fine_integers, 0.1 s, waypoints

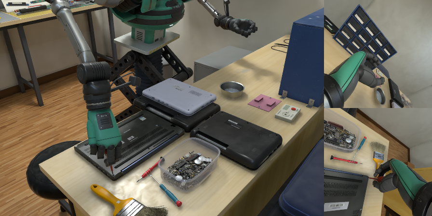R 321 -677 88, -25 4 -97, 82 -52 -24, 10, tips 16 33 124, 23 59 125, 6 56 125, -10 44 56, -22 42 50. L 363 211 207, 37 -93 -2, -93 -36 -3, 42, tips 15 -18 124, 23 -75 126, 6 -75 125, -10 -40 66, -21 -39 60. Base. Camera 765 -1092 584, -47 72 -51, 84 54 -2
32134,-67683,8849,-25865,-14511,3054,997,1559,3257,12418,2348,5862,12549,566,5646,12495,-1011,4397,5608,-2161,4234,5046,36311,21106,20692,14873,-10496,14889,4179,1451,-1808,12449,2322,-7485,12555,588,-7489,12541,-1017,-4044,6613,-2140,-3876,5963,0,0,0

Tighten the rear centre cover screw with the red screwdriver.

32168,-67647,8863,-25840,-14564,3014,57,1666,4957,11824,2153,4803,12216,564,5135,12273,-994,4358,5571,-2118,4236,5049,36307,21061,20644,14873,-10494,14887,4202,1455,-1816,12451,2321,-7490,12553,586,-7495,12537,-1022,-4052,6563,-2108,-3878,5962,7,72,-5
